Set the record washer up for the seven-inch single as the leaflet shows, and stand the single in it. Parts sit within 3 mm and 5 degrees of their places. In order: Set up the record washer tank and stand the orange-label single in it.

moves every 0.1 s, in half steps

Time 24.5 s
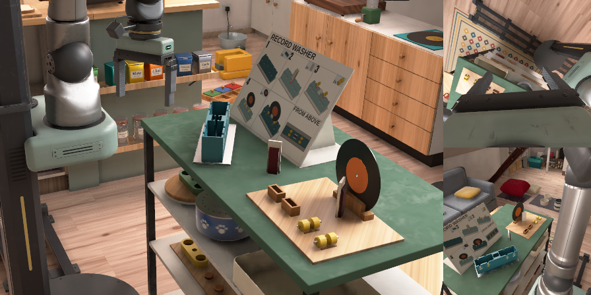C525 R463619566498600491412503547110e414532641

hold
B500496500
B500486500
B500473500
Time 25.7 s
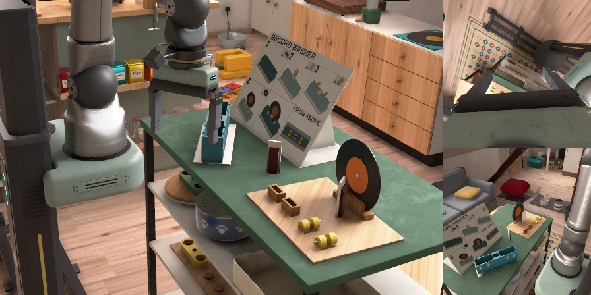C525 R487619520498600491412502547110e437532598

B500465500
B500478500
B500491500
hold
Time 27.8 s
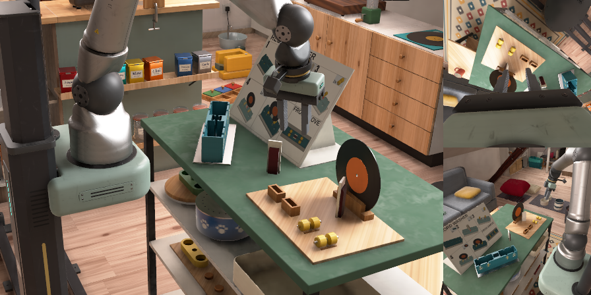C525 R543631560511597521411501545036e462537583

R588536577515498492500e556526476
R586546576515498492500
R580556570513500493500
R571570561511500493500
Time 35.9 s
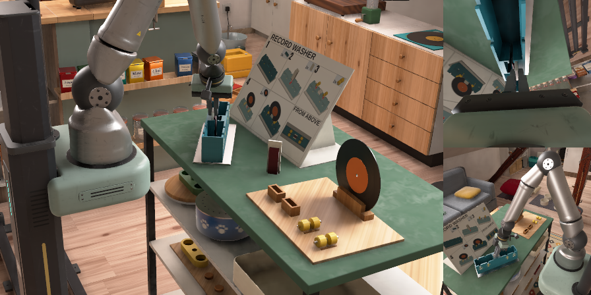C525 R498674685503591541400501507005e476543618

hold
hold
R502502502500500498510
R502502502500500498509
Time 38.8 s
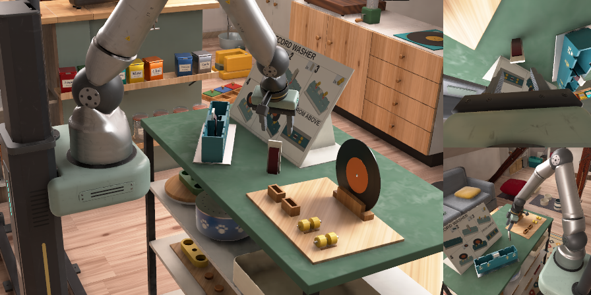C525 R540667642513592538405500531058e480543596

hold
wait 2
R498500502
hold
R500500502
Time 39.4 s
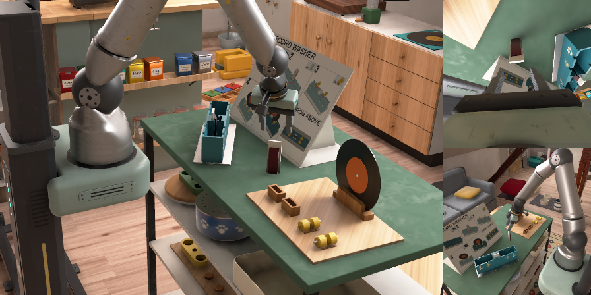C525 R540667642513592538405500531058e480543596

hold
hold
R498514500498496502500
R498530498498492502500
R500540498
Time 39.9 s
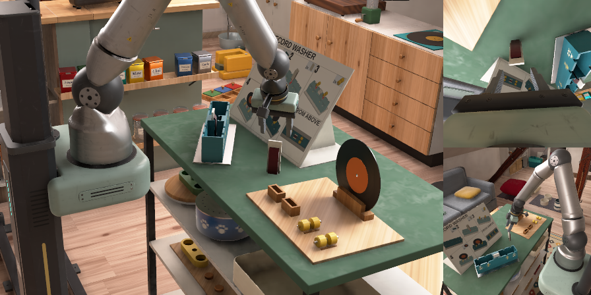C525 R540669643511592538404500529058e483545596

R500540498500498500500
R498534500500498500500
R500526500
R500514500
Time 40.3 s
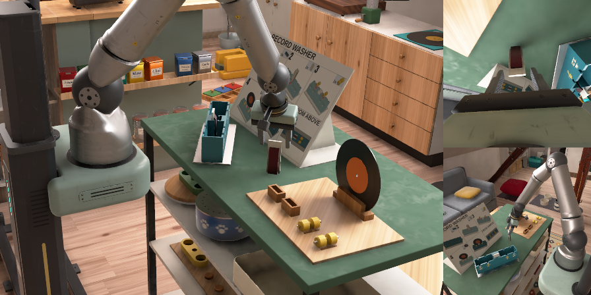C525 R539677642510592538404499527058e489549594

hold
hold
R500500500500500500460
R500500500500500500460
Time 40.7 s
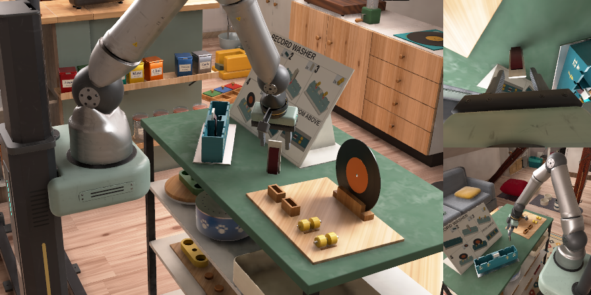C525 R540678642510592538404500527040e489549594

R500500500500500500460
R500500500500500500490
R500500500500500500490
R500500500500500500490
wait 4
R498480502500502500500
R493460509500508500500
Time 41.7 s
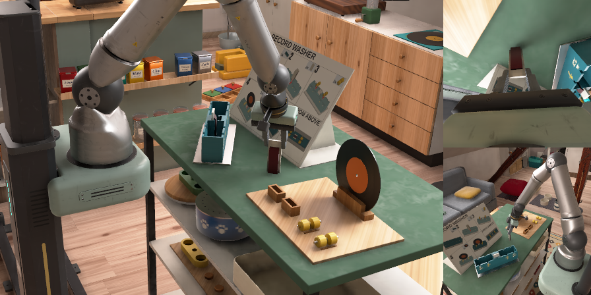C525 R540676642510592538404499527035e488548595

R476448525500524502500
R462444542503542506500
R452444557503554506500
R446448562505560506500
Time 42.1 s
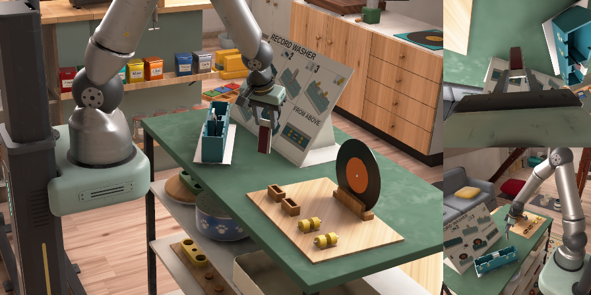C525 R532664651518592535416496553035e472539604

R450456557505556506500
R457464547505548506500
R462468544505544506500
R462470542504542504500
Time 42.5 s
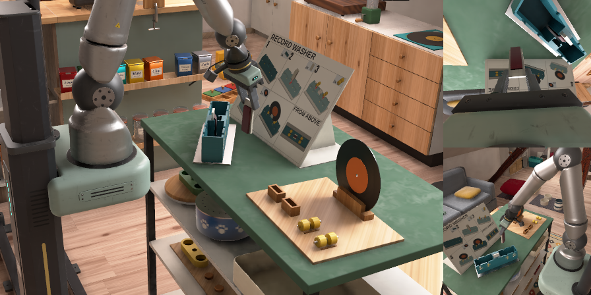C525 R522656662527592529442491581035e455534613

R464472540504540502500
R464474540504540502500
R464476540504540504500
R464476542504540502500
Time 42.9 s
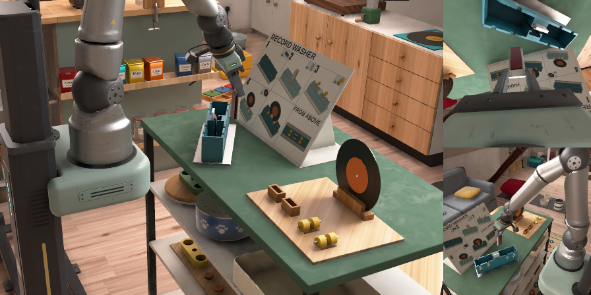C525 R514650671534591523469488594035e445533615

R462476542506542501500
R462480540506542501500
R465490536506538499500e493502511
R475500529504530500500
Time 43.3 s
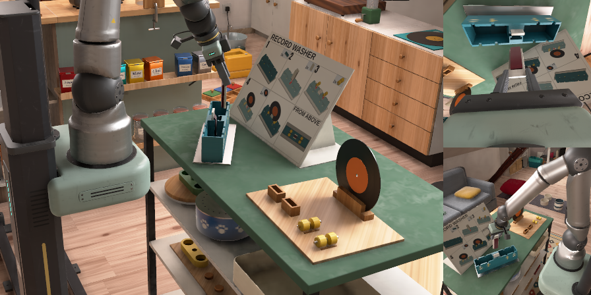C525 R506646679539591515498484599035e441532617

R484510518502520500500
R489512509502510502500
R496506504
R500502500
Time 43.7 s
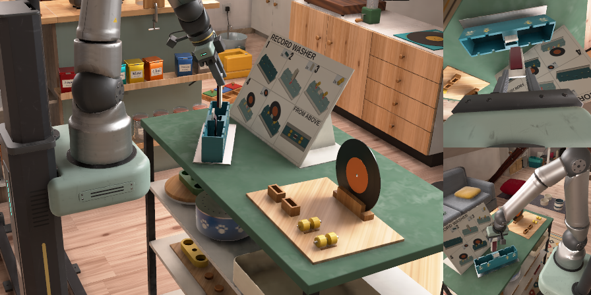C525 R504647682540591513508483598035e441533620

hold
hold
R500514500
R500526500
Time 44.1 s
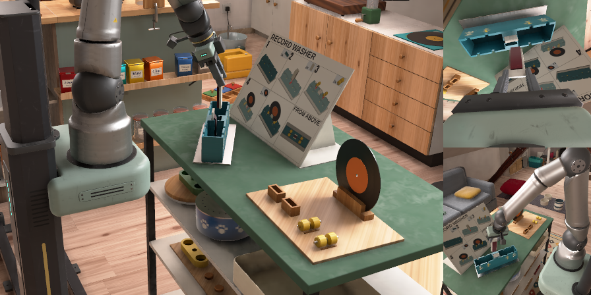C525 R504648682540591513508482598035e442533621

R500530500
R498524498
R498518500500498498500
R500516500
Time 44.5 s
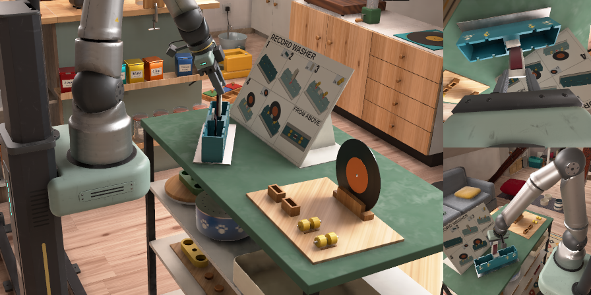C525 R504654682541590513507483598035e443534625

R500514500500500500500
R500512498
R504508496
R506502495
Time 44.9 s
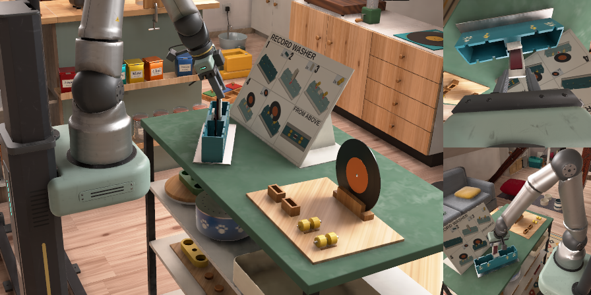C525 R504657681541590513507483598035e443535628

R503500492498500500500
R503500492494500499500
R502502500488500499500
R503502508480502500500
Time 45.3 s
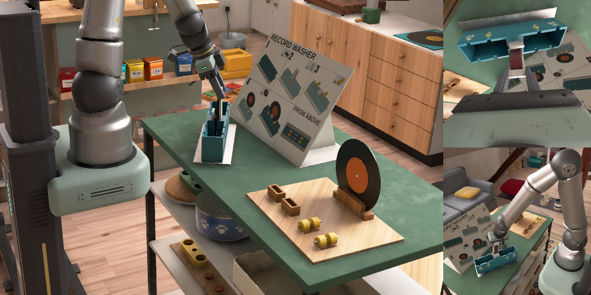C525 R504657681540591509507487599035e444535628

R503506512478500500500
R501512512480500500500
R501520506488500499500
R500528502
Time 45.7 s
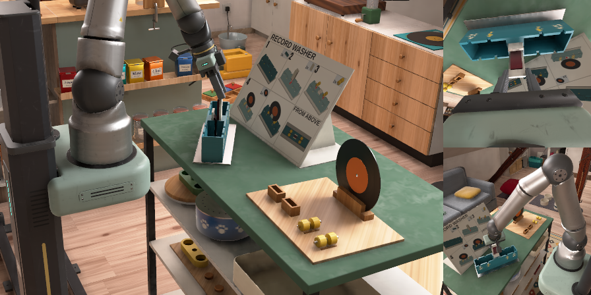C525 R504660683539592497508500600035e445538636

R500538500
R500546500498500502500
R500550500
R498546500
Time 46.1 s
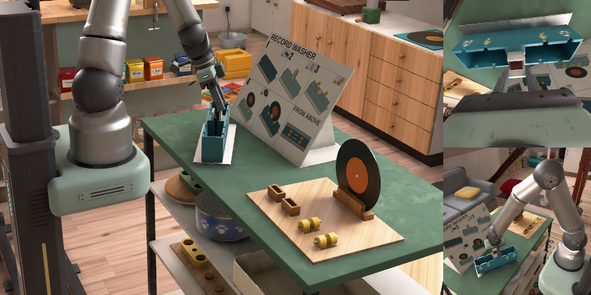C525 R504668683539592497508500600035e447542644

R498534500
R500522500
R500510498
hold
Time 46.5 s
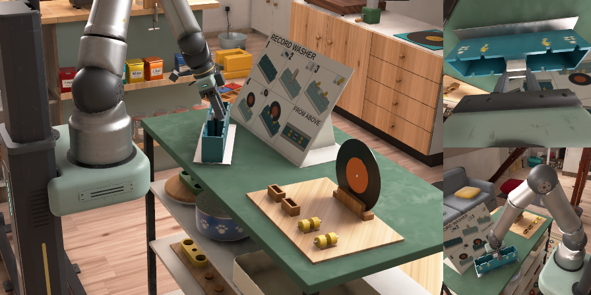C525 R504674683539592497507500600035e447545648

hold
R500502500498500500519
hold
hold
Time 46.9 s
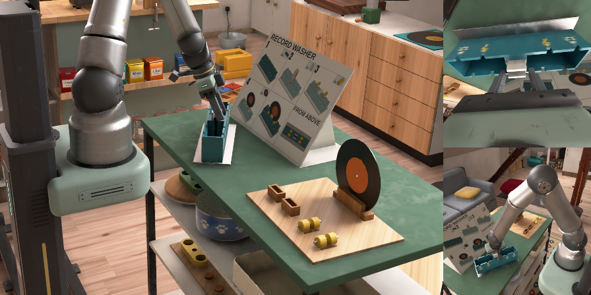C525 R504675683539592497507501600054e447545649

hold
hold
hold
R500482500
R502462496
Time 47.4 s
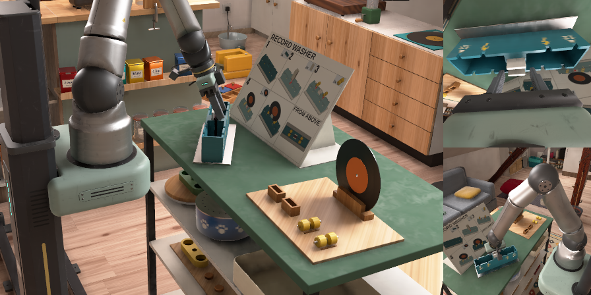C525 R504672683539592496507501600054e447544647

R516456476502496500500
R534464454500494500496
R551480432500490500500
R562494419500488500500
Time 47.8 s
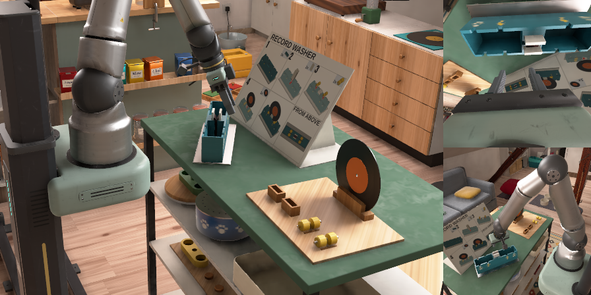C525 R513666672539592499501500600050e449539637

R567502411500488500500
R567508409500486500500
R565508407500486500500
R563508405500488500500
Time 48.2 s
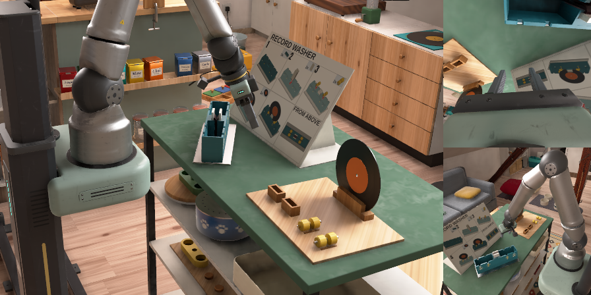C525 R527667651539592503491500600050e458538628

R556510404500488498500
R552510404500488498500
R545508409500488500500
R539506414500490500500e537504432
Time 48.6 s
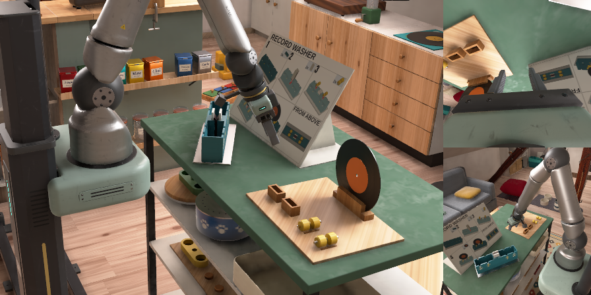C525 R538669631538592507482500598050e468538615

R534506416500490500500e529504433
R530506419500490498500
R529508415500490498500
R527508411500488500500
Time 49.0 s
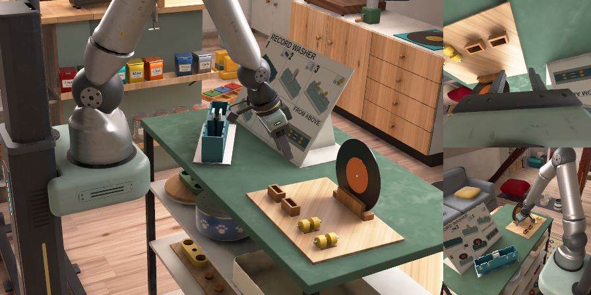C525 R544670615539592510476500597050e474540599

R526508405500488500500e514516404
R524508397500490500500
R523510393500488500500
R523514387500488500500
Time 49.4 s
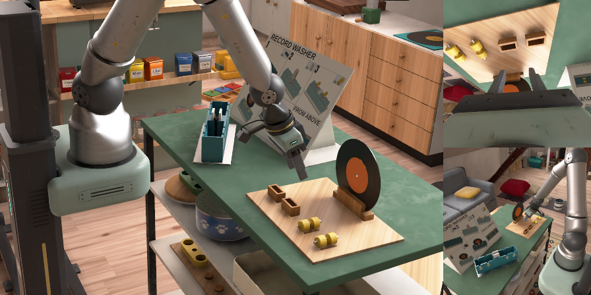C525 R550673590537592514466500594050e476545576

R523516391500488498500
R520520403500490498500
R516524420500492500500
R513526446500494500500
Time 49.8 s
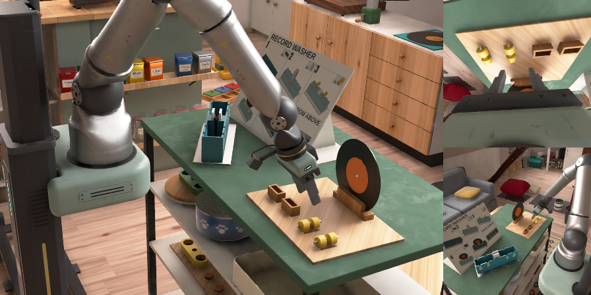C525 R554677571537592516459500591050e475553556

R507526471
R501518488
R500508496
hold
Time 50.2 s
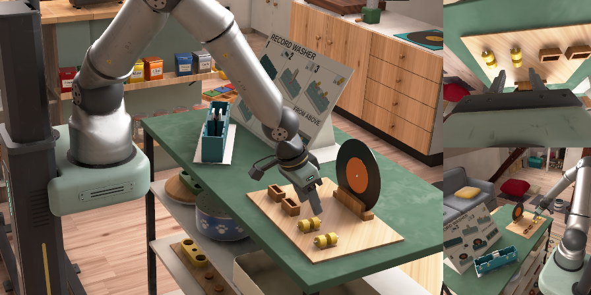C525 R555681568537592517458500591050e477557552

hold
hold
R502518500
R502538500500498500500
R502546502
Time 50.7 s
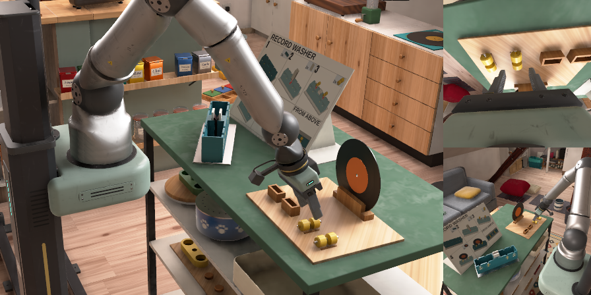C525 R555683568537592517458500591050e479559551

R500544502
R500538500
R500528500
R500514500
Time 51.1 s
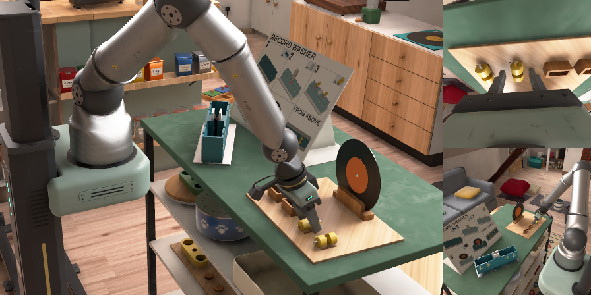C525 R555693568537592517458500591050e484564550

hold
hold
R500500500500500500460
R500500500500500500460
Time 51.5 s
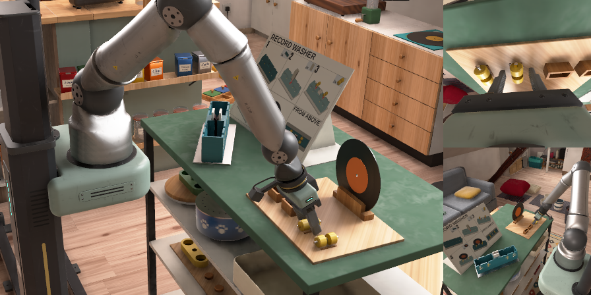C525 R555693569537592517458500591050e485564550

R500500500500500500460
R500500500500500500475
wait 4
R498480502
R497460508500502500500
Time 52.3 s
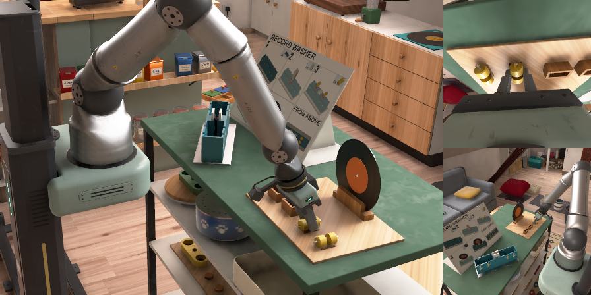C525 R555692569537592517458500591025e484563550

R493448531500504500500
R488448556500506502500
R480452580500508502500
R478460597500510500500
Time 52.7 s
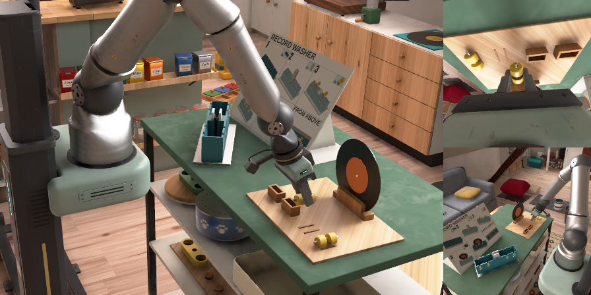C525 R552681580537592515462500592025e480552562

R477470607500510500500
R475474609500510500500
R475478605500510500500
R474482601500510500500
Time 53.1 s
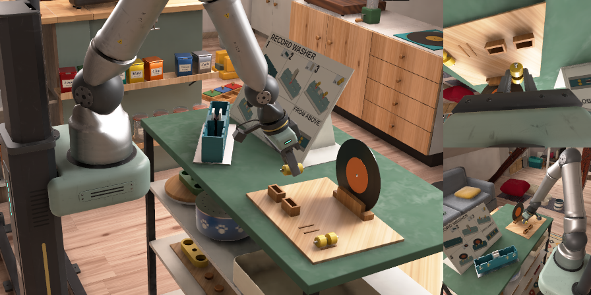C525 R547675603538592512469500595025e479544586

R475484593500510500500
R475484585500508500500
R474484581500508500500
R474486581500508502500
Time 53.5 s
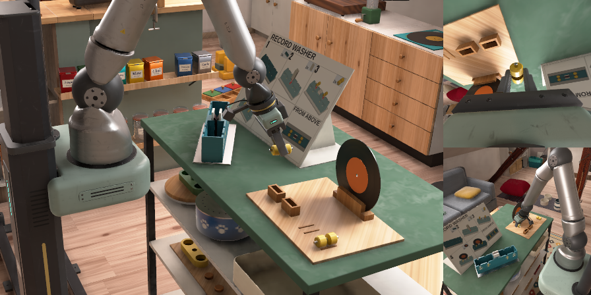C525 R541671623539592509477500597025e473540607

R472486581498508500500
R470486579498508500500
R466484584500508500500e452496565
R466484582500508500500e455498553
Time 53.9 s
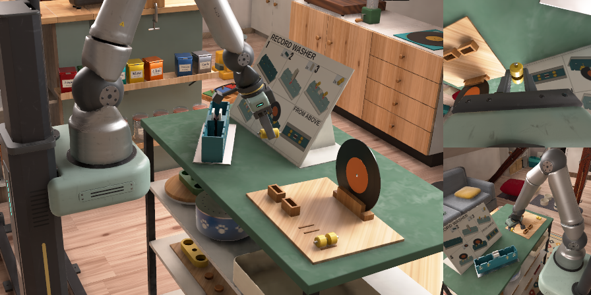C525 R535668640539592506483500599025e464539623

R462484584500510500500e453500549
R454482597500510500500e445502550
R448480602500512500500e441504550
R444480604500512500500e440504546
